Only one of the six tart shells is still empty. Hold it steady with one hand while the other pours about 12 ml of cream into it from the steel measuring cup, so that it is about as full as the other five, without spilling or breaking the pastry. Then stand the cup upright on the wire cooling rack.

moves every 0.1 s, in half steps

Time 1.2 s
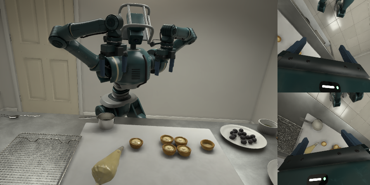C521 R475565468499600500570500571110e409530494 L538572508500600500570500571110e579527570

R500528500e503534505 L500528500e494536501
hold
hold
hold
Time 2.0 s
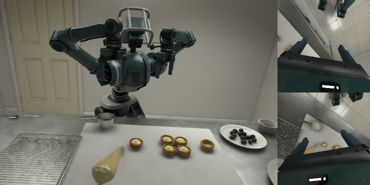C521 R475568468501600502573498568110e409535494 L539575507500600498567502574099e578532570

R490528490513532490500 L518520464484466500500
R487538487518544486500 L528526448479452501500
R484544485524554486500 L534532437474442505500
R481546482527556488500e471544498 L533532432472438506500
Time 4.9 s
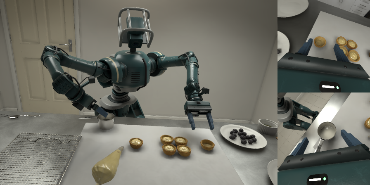C521 R461603454550571550571500430110e398553492 L576608434508549413400500491072e581560553

R509510505 L503508490e501518496
R515518507 L505518481e500536487
R520526510 L511526473
R527534514 L512534461
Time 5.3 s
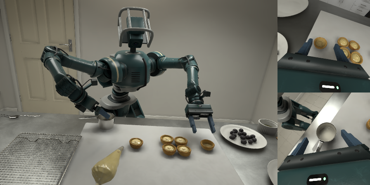C521 R464607455550571550571500430110e398554491 L578611430508549413400500490072e581566550

R532540515 L514538455
R527540514 L512538461
R519536512 L509536472
R510524510 L505526484
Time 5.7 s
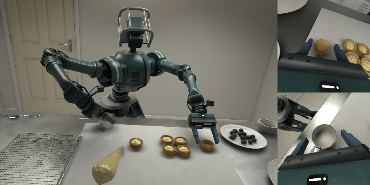C521 R470615458550571550571500430110e399556489 L580619422508549413400500491072e574580544

R505516507 L502518491
hold
L498502499
R500500500
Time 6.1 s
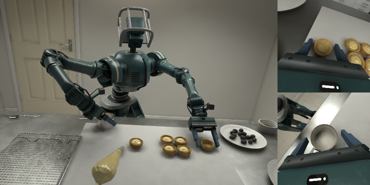C521 R470617459550571550571500430110e399557488 L580621421508549413400500490072e572583543

R500500500500500500461 L500500500500500500489
hold
hold
hold
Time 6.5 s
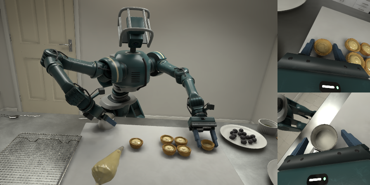C521 R470617459550571550571500430110e399557488 L580621421508549413400500491061e572583543

hold
hold
hold
hold
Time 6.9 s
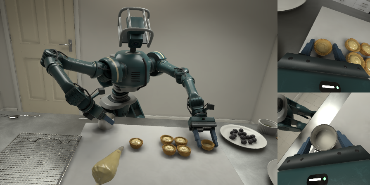C521 R470617459550571550571500430079e399557488 L580621421508549413400500490061e572583543

hold
hold
hold
R500500500500500500490
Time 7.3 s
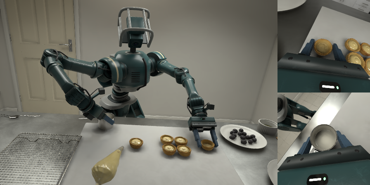C521 R470617459550571550571500430079e399557488 L580621421508549413400500490061e572583543

hold
hold
hold
hold
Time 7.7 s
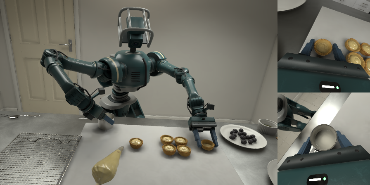C521 R470617459550571550571500430079e399557488 L580621421508549413400500490061e572583543

L500500500500500500496
hold
hold
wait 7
R500490500 L498490499
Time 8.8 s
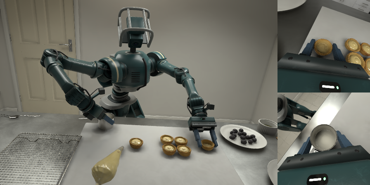C521 R470617459550571550571500430079e399557488 L580621421508549413400500490057e572583543

R500476500 L498478499
R500454500 L500458500
R504436498 L500444503
R521424493 L494432508500502500500
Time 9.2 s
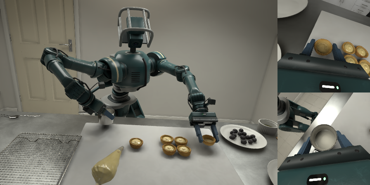C521 R470611459550571550571500430079e398555490 L580615421508549413400500490057e573578544

R540426488498502499500e512500484 L485432516500506500500
R566444483496502499500e524512463 L468450538500514500500
R584464477496502499500e532530446 L450472560500522500500
R588478475496502499500e540530442 L444488568500524500500
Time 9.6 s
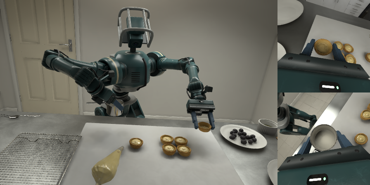C521 R480597456550572548571499429079e403558483 L575603427503549413400500497057e581566551

R578482475496504499500e544506453 L444498565500524500500
R573482478494504498500e551466471 L444502562502522501500
R584480474494504498500e567438476 L440502570500524503500
R599480471494504498500e587430474 L434502578499528502500
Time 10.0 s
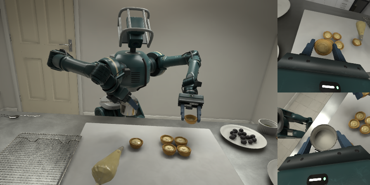C521 R499593450551574544569496428079e414552475 L562602442486549414401500516057e589558560

R606480469493502499500 L438500573500526500500
R609478468491502498500 L445502561500522500500
R609476468491504498500 L461502543500516500500
R609476468491504498500 L475502529502512501500e505490514
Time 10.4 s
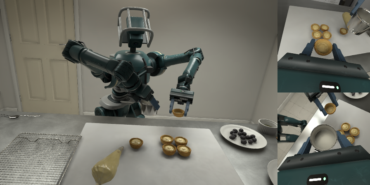C521 R518589444552575541568493427079e435542470 L552602454474548416405500530057e595555567

R609478468491504498500 L486500515e498488506
R607478470491504498500e601498485
R599484481487504497500e578506488
R586492494477502497500e552506495
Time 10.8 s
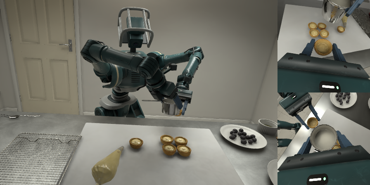C521 R542584438553578534566488426079e455540466 L550602457471549418406500534057e595554568

R561502512468502498500e514498501
R536512528463502499500e485486509
R517518536461500498500e470480515 L500500500
R509520537463498499500e472480516
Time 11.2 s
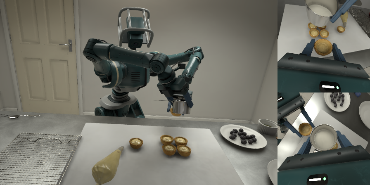C521 R552586442554583513565469430079e455538468 L550602457471549418406500534057e595554568

R505516532471500498500e479486511
R504510524481500498500e485492506
R500506513490498500500
hold
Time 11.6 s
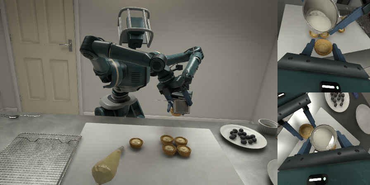C521 R552589447555584500565458436079e451536469 L550602457471549418406500534057e595554568

hold
hold
hold
hold
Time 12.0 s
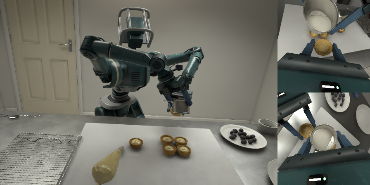C521 R552589447554584500565458437079e451536470 L550602457471549418406500534057e595554568

hold
hold
hold
hold
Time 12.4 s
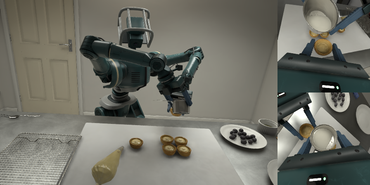C521 R552589447554584500565458437079e451536470 L550602457471549418406500534057e595554568

R499500504493500499500
R497500510487500500500e491494505
R496498515482500501500e486494505
R495500513480500500500e485496506
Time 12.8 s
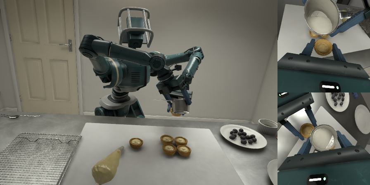C521 R552589449554584493565453440079e450535470 L550602457471549418406500534057e595554568

R496498512478500498500e487494507
R496496512477500500500e489496504
R498492509480500500500e495496503
R499494504483500499500e498496503
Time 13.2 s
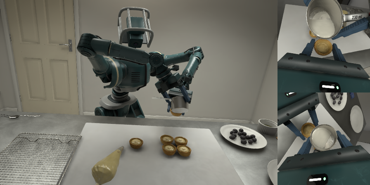C521 R551589451554582481565445448079e448534472 L550602457471549418406500534057e595554568

hold
R502498501496500499500e499506494
R500500500497500500500e499512492
R500500500e498512493
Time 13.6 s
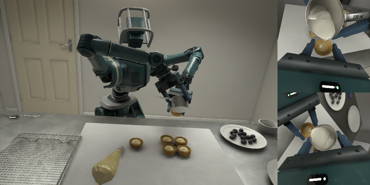C521 R551588451554580475564441451079e448535471 L550602457471549418406500534057e595554568

hold
R500498500498500499500
hold
R500500500497500500500
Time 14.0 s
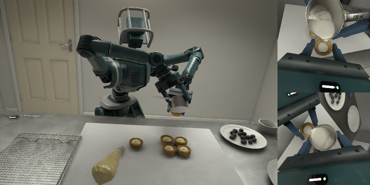C521 R551588451555580474564440452079e447536471 L550602457471549418406500534057e595554568

R500498500
hold
hold
R499500502497500500500
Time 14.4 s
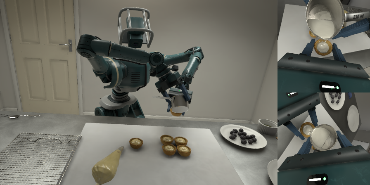C521 R551588451554580474565440452079e447536471 L550602457471549418406500534057e595554568

hold
hold
R500498500498500499500
hold
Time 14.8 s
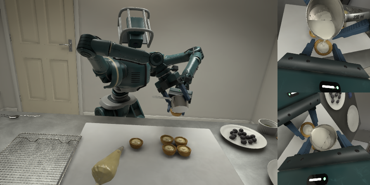C521 R551588451554579473565440453078e447535471 L550602457471549418406500534057e595554568

hold
R500498500
R500500500504500501500
R501502498510500500500
